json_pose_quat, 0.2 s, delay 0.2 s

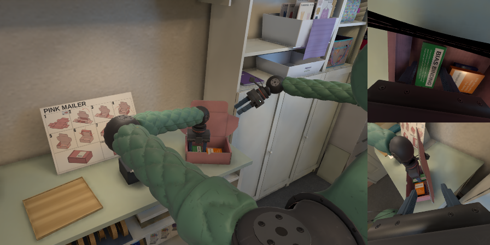R 855 -279 229, 30 71 -64, 91 -42 -4, 60. L 865 -69 20, 0 0 -100, -41 -91 0, 57. Base. Camera -66 473 782, 78 -39 -49, -42 -91 4
{"right": {"position": [0.855, -0.279, 0.229], "rotation": [0.242, -0.766, -0.483, -0.348], "gripper": 0.060}, "left": {"position": [0.865, -0.069, 0.020], "rotation": [0.000, -0.978, 0.209, 0.000], "gripper": 0.057}, "base": [0.000, 0.000, 0.000]}

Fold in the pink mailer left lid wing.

{"right": {"position": [0.854, -0.279, 0.229], "rotation": [0.242, -0.766, -0.484, -0.347]}, "left": {"position": [0.866, -0.069, 0.054]}}
